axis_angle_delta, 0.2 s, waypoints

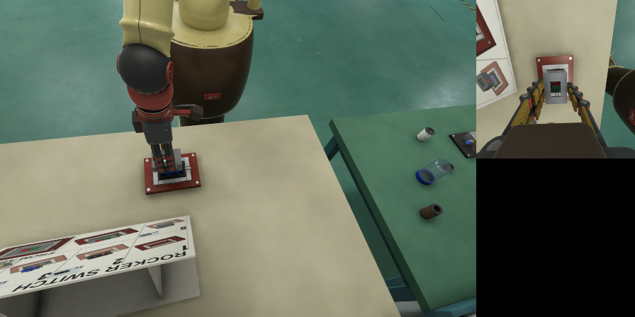R 485 -186 100, 0 0 -100, -100 6 0, 49. Camera 841 -161 665, -47 24 -85, 26 96 12

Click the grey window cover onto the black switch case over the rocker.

position: 0.0 0.7 -1.8; rotation: 0.37 -0.20 0.91 1.1; gripper: 3.9
